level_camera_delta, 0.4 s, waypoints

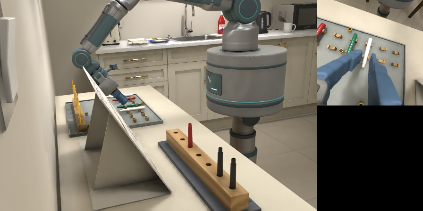R -163 375 1274, 59 79 19, 30 0 -95, 22. Base. Camera 444, -1 30 95, 100 4 0

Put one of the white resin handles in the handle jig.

R499541505499500501500 B500500500
